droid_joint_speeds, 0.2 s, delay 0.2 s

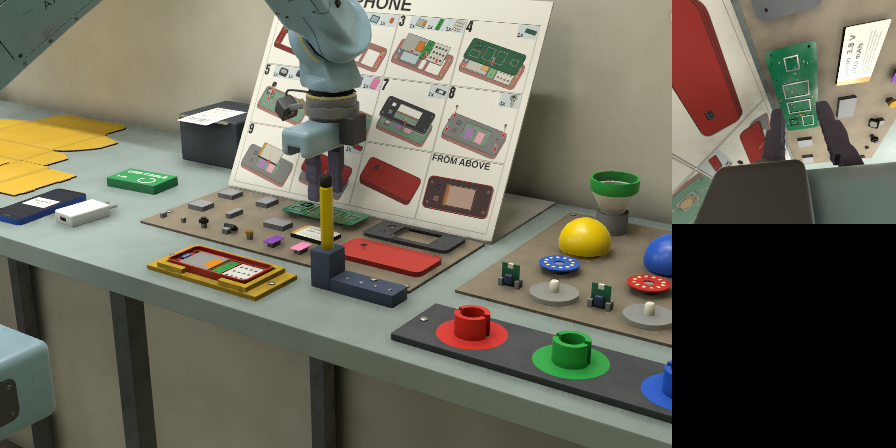R joints 23 49 22 86 -37 57 80, 639 -106 42, 0 0 -100, -100 0 0, 33. Torso joints 524. Base. Camera -332 -830 421, 76 56 -34, 59 -81 -2

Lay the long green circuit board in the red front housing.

[0.00, 0.00, 0.00, 0.00, 0.00, 0.00, 0.00, 0.55, 0.000, 0.000, 0.000, 0.00]
